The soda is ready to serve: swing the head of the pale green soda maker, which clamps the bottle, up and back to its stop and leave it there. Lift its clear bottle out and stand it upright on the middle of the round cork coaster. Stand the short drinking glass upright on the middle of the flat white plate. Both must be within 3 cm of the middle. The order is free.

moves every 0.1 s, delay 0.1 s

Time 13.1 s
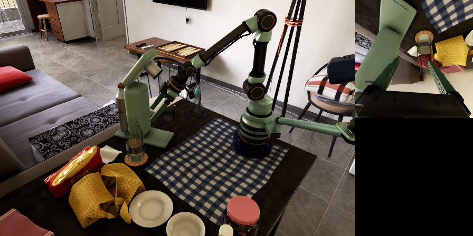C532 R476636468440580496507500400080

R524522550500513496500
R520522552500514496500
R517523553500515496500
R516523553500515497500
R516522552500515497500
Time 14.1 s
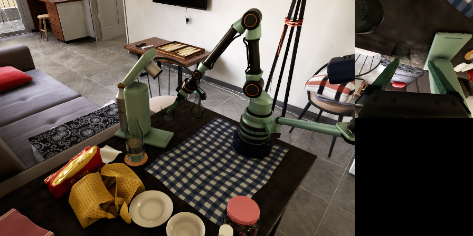C532 R495659518454586522457500410080

R508510526500507499500
R504505515
hold
hold
R501500501
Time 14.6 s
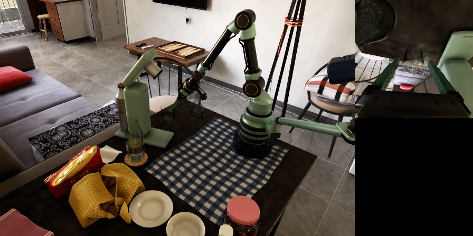C532 R497662525456587524451500413080

hold
hold
R498508501
R495516502
R492524504
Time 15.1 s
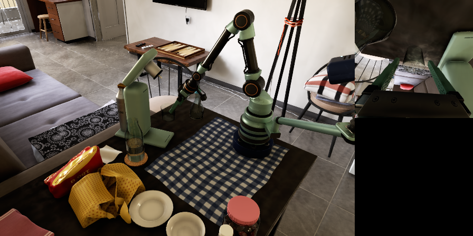C532 R496665526457587524451500413080

R490528505
R487526507
R485519508
R484512509
R487507508
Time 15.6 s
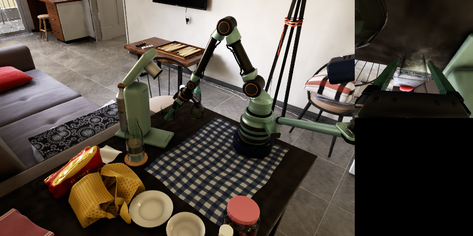C532 R490676529456587524451500413080

R492503505
hold
hold
hold
R500500500500500500460
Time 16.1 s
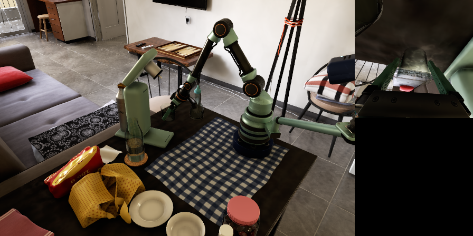C532 R487677531456587524451500413080

R500500500500500500460
R500500500500500500460
hold
hold
R500500500500500500460
